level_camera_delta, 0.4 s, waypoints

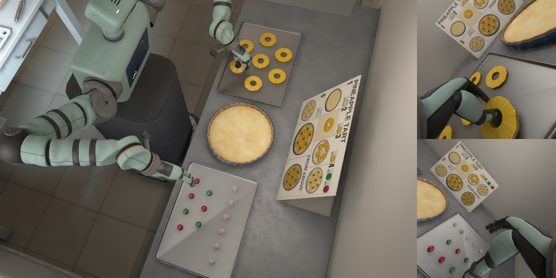R -192 1023 307, 0 100 0, 95 0 -32, 81, tips 13 -10 103, 20 89 104, 5 90 105. L 27 1263 853, 0 100 0, -90 0 44, 7, tips 13 -26 104, 13 -54 105, 6 -37 58. Base. Camera 1293, -9 92 39, 100 9 0

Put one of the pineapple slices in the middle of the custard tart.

R500500500500500500500t500500500i500500500m500500500 L500467432500501500493t501487496i502513496m500500497 B500500500
